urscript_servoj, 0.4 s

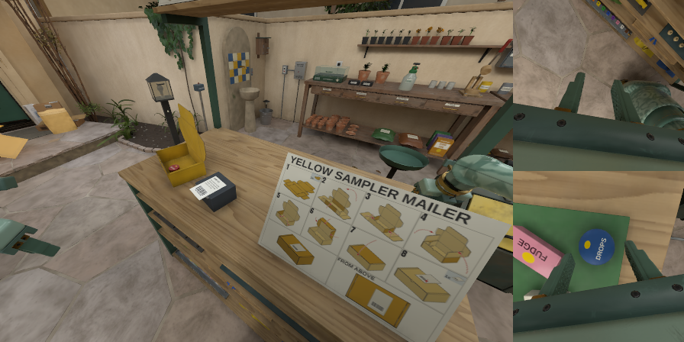R joints 90 64 -93 61 106 -68 31, 589 -573 59, 34 -8 -94, -25 -97 0, 72. L joints 113 103 -99 123 116 -98 42, 371 475 150, 23 -2 -97, -14 -99 -1, 39. Torso joints 285. Base. Head 0 37. Camera 175 0 514, 80 0 -60, 0 -100 0
servoj([1.5716, 1.1231, -1.6271, 1.0668, 1.8567, -1.1827, 0.5428]) # right
rq_move(87) # right
servoj([1.9711, 1.7899, -1.7363, 2.1427, 2.0210, -1.7043, 0.7387]) # left
rq_move(165) # left
set_torso([0.285])
set_base([0.000, 0.000, 0.0000])
set_head([0.0008, 0.6483])

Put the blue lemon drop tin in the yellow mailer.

servoj([1.4965, 1.0743, -1.6184, 0.9909, 1.8489, -1.0991, 0.4868]) # right
servoj([1.9714, 1.7915, -1.7361, 2.1435, 2.0211, -1.7045, 0.7381]) # left
set_base([0.000, 0.000, 0.0001])
